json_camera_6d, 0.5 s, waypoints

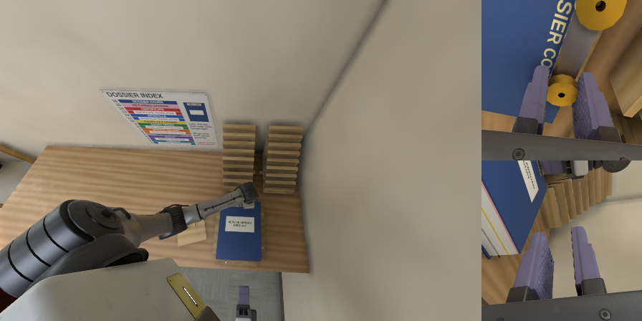R 12 506 627, 4 -84 55, 0 -55 -84, 20. L 35 223 858, 0 47 88, -9 -88 47, 25. Base. Head 42 62. Camera 951, 0 -47 -88
{"right": {"position": [0.012, 0.506, 0.627], "rotation": [-0.999, -0.037, 0.021, 0.003, -0.546, -0.838], "gripper": 0.020}, "left": {"position": [0.035, 0.223, 0.858], "rotation": [-0.996, 0.075, -0.041, -0.085, -0.879, 0.470], "gripper": 0.025}, "base": [0.000, 0.000, 0.000], "head": [0.732, 1.081]}

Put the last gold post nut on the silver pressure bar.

{"right": {"position": [0.013, 0.506, 0.627], "rotation": [-0.999, -0.036, 0.021, 0.002, -0.546, -0.838], "gripper": 0.020}, "left": {"position": [0.036, 0.223, 0.858], "rotation": [-0.547, -0.739, 0.392, 0.837, -0.482, 0.259], "gripper": 0.000}, "base": [0.000, 0.000, 0.000], "head": [0.731, 1.081]}
